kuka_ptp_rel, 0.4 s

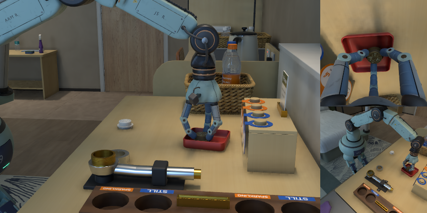R joints -14 47 62 -3 61 -133, 600 157 829, 0 0 -100, -85 53 -1, 34, tips 0 -21 147, 22 13 146, -24 14 147. Torso joints 201. Base. Camera 857 -861 1179, -34 91 -25, 94 35 -1

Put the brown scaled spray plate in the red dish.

PTP_REL {A1 0.00, A2 -0.04, A3 0.07, A4 0.00, A5 -0.03, A6 0.00}
GRIP(67.2)
SET_thumb({thumb_x 0.0, thumb_y -18.1, thumb_z 0.0})
SET_index({index_x 12.5, index_y 6.5, index_z 0.9})
SET_middle({middle_x -11.2, middle_y 6.3, middle_z -0.2})
